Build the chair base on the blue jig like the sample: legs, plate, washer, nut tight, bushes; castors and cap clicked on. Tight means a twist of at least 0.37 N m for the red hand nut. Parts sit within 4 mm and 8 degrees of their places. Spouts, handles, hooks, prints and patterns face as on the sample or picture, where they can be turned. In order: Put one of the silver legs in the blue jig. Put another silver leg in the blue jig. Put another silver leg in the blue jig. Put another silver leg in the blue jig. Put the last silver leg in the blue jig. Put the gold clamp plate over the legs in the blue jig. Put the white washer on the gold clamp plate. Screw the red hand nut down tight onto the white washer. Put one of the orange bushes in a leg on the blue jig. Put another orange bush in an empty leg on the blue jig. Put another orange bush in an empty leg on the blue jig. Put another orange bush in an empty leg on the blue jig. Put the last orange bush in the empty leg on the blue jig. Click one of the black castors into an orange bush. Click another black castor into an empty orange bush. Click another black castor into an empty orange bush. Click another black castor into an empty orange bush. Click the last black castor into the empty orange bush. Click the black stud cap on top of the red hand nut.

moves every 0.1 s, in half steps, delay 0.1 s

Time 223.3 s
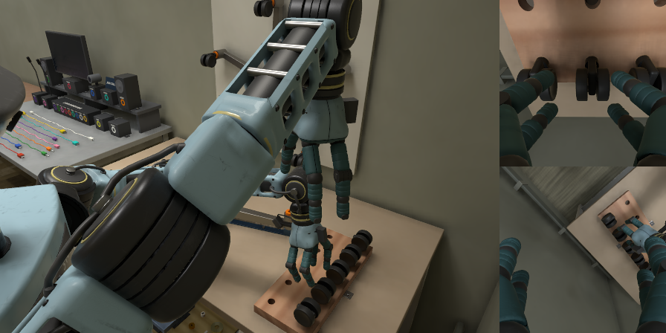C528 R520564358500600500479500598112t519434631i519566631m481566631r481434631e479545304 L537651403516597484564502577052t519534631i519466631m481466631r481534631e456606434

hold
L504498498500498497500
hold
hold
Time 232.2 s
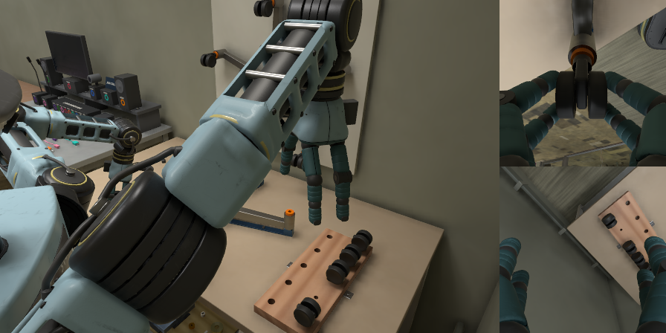C528 R520565358500600500479500598112t519434631i519566631m481566631r481434631e478546305 L394646478472596493526501403036t519525629i519473631m481473631r481526630e361566429

hold
hold
hold
hold
L499498499
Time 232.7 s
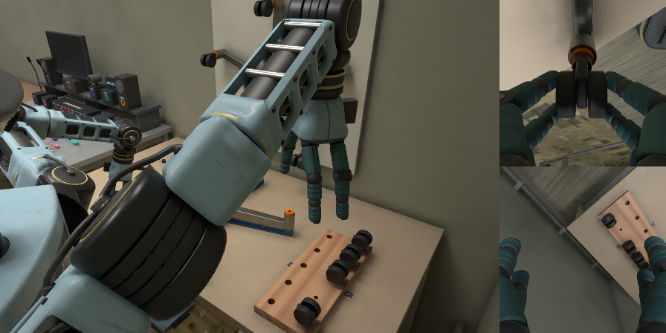C528 R520564358500600500479500598112t519434631i519566631m481566631r481434631e479546305 L394646478472596493526501403036t519525629i519473631m481473631r481526630e360566429

L499500499t500476491i500537483m500537483r500465483
Lt500492498i500514497m500514497r500487497
L499498499t500501500i500499500m500499500r500501500
L499496499t500503500i500497500m500497500r500503500
L500490497t500504500i500495500m500495500r500504500
L500476497t500506501i500494500m500494500r500506500
L501460496t500506501i500496500m500496500
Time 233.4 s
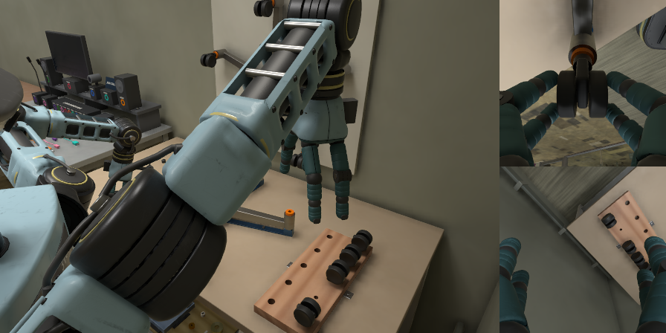C528 R520564358500600500479500598112t519434631i519566631m481566631r481434631e479546305 L394645478472596493526500403045t519530630i519468631m481469631r481530631e360566428

L510452495501496499500t500503501i500498500e495496493
L525450490503488497500e500498500
L552456485506476497500e508504512
L578464476507466495500e518500522
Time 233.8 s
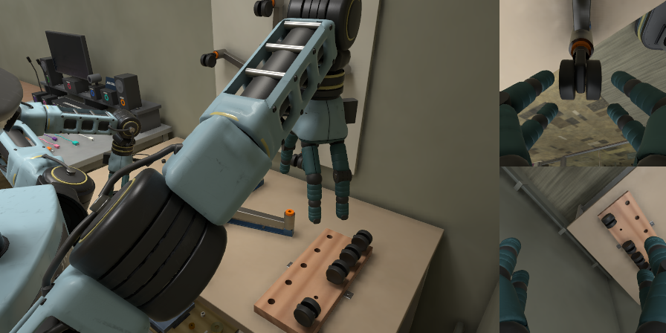C528 R520564358500600500479500598112t519434631i519566631m481566631r481434631e479546304 L397638477474596493529501404052t519534631i519466631m481466631r481534631e360565428

L599472468508458494500e527504533
L610480465508456494500e534506539
L616486462508454494500e542510546
L620492460508454494500e546516550
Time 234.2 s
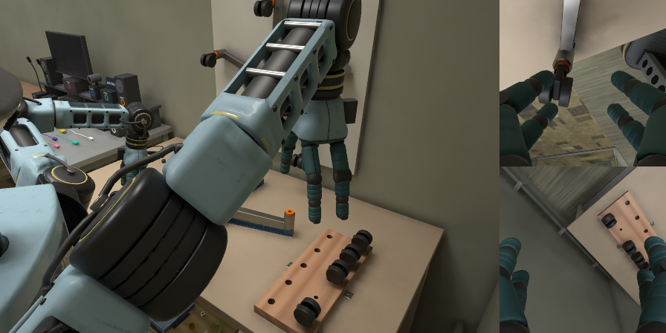C528 R520564358500600500479500598112t519434631i519566631m481566631r481434631e479546304 L414633472478597492551505414052t519534631i519466631m481466631r481534631e365566434

L623498457508452494500
L624502456507452493500
L625506454507452493500
L628508454504452493500
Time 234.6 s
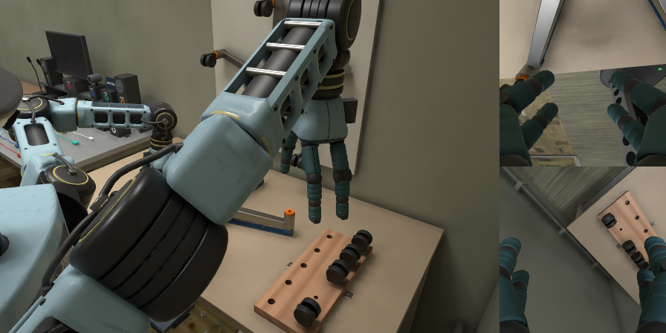C528 R520564358500600500479500598112t519434631i519566631m481566631r481434631e479545304 L435633465483598491573506432052t519534631i519466631m481466631r481534631e375569443

L629510453504452493500
L631512451504452493500
L629514450504452493500
L629516450504452493500
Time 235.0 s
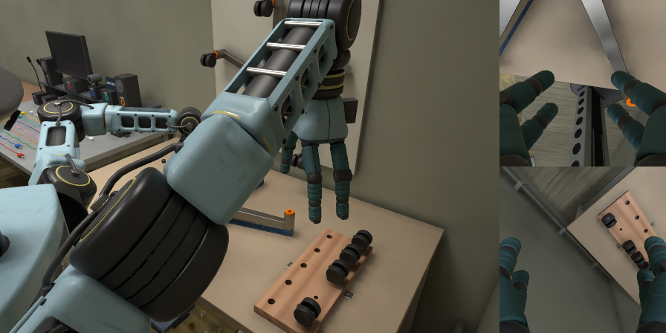C528 R520564358500600500479500598112t519434631i519566631m481566631r481434631e479545304 L458635457489599490589505455052t519534631i519466631m481466631r481534631e390577451

L628518449501452493500
L628520449501452493500
L626522447501452493500
L625522449501452493500
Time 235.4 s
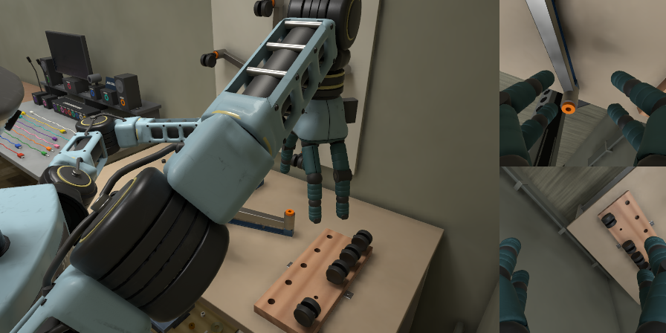C528 R520564358500600500479500598112t519434631i519566631m481566631r481434631e479545304 L480638449495599489598503482052t519534631i519466631m481466631r481534631e408590455

L623522447500452494500e611558488
L622520449500452494500e611548479
L621520447500452494500e606538472
L618520448498452493500
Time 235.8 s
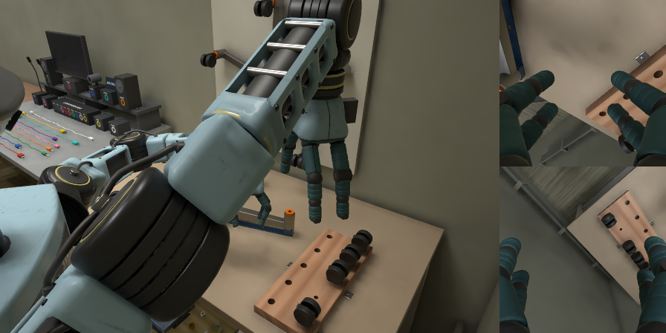C528 R520564358500600500479500598112t519434631i519566631m481566631r481434631e479545304 L501642440501599487599501511052t519534631i519466631m481466631r481534631e427599452

L616520449498452493500
L612520451497452494500
L609520451497452494500
L607518451495452493500
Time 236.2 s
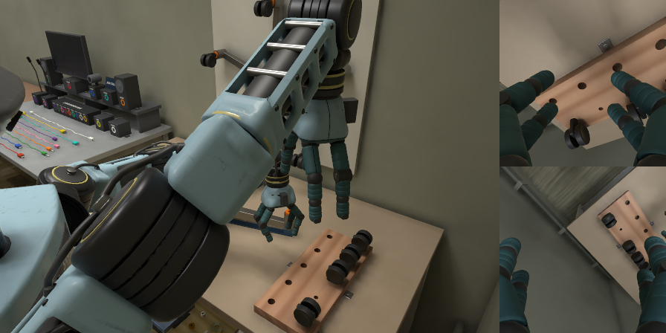C528 R520564358500600500479500598112t519434631i519566631m481566631r481434631e479545304 L521645432507599486592499538052t519534631i519466631m481466631r481534631e444603445

L605518452494452495500
L602516453494452495500
L598516454494454495500
L590514457494456495500
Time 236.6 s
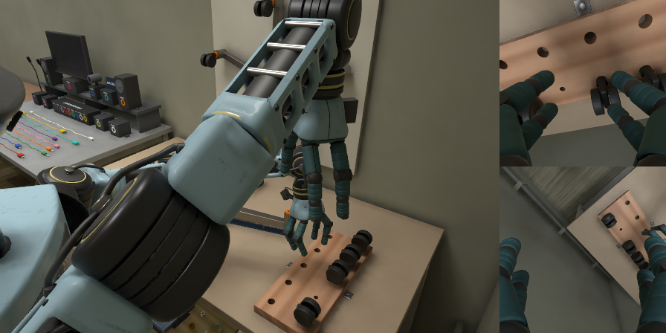C528 R520564358500600500479500598112t519434631i519566631m481566631r481434631e479545304 L539648424513598484578500563052t519534631i519466631m481466631r481534631e458604434

L573514464496462496500
L554512473497470497500
L530506484500482497500
L514502494
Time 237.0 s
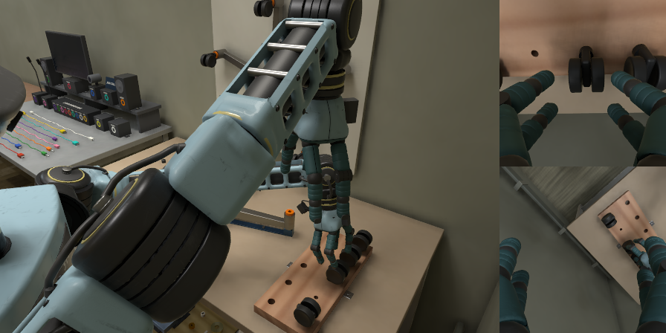C528 R520564358500600500479500598112t519434631i519566631m481566631r481434631e479545304 L552651418517597484563502578052t519534631i519466631m481466631r481534631e466602424

hold
hold
hold
hold
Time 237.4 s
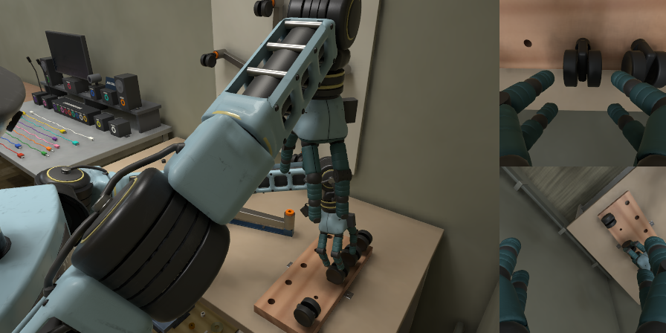C528 R520564358500600500479500598112t519434631i519566631m481566631r481434631e479545304 L553651418518597485561501579052t519534631i519466631m481466631r481534631e466602424

L497510497500500497500
L496524496
L496540496
L496548496501500499500
L497546497
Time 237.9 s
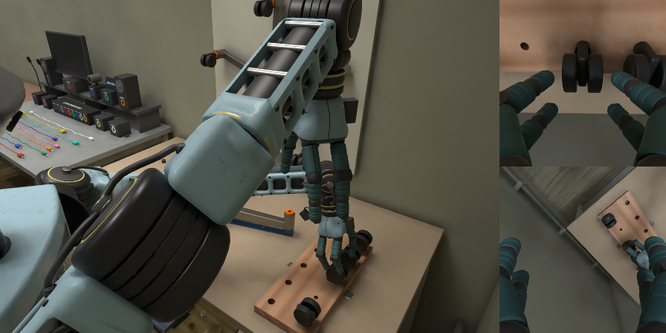C528 R520564358500600500479500598112t519434631i519566631m481566631r481434631e479545304 L553656418519597485561500579052t519534631i519466631m481466631r481534631e465605424

L497536497t500495500i500505500m500505500r500495500
L499522499
L497512497t500495500i500505500m500505500
Lt500495500i500505500m500505500r500495500
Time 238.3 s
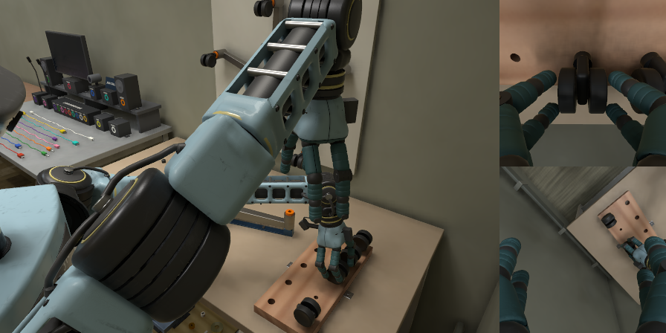C528 R520564358500600500479500598112t519434631i519566631m481566631r481434631e479545304 L553662418519597485561500579044t519530631i519469631m481470631r481531631e465607423

Lt500495500i500505500m500505500r500495500
Lt500501500i500501500m500501500
Lt500488497i500518495m500518495r500483496
Lt500476491i500536485m500536485r500466486
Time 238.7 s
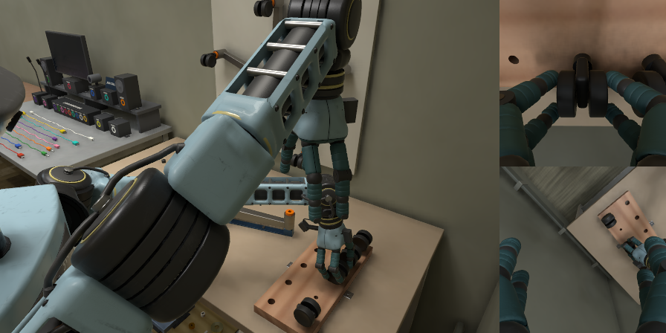C528 R520564358500600500479500598112t519434631i519566631m481566631r481434631e479545304 L553662417520597485561500579041t519528631i519471631m481471631r481528631e465607423

Lt500467485i500547473m500547473r500454474
L496488499
L496472499t500469486r500456475
L493454499t500470486
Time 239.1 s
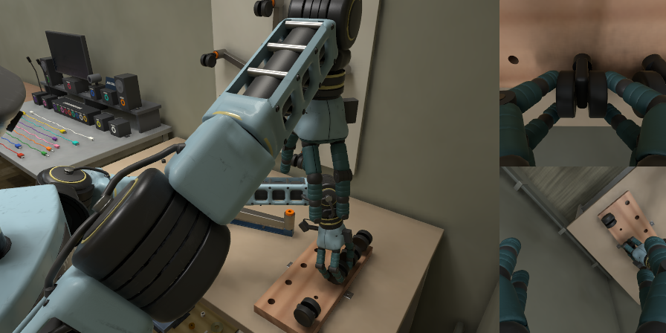C528 R520564358500600500479500598112t519434631i519566631m481566631r481434631e479545304 L553662417520597485561500579036t519525630i519473631m481473631r481526630e465606424

L484440499500502500500
L462436500501508501500
L432440503501516501500
L404450507500526503500
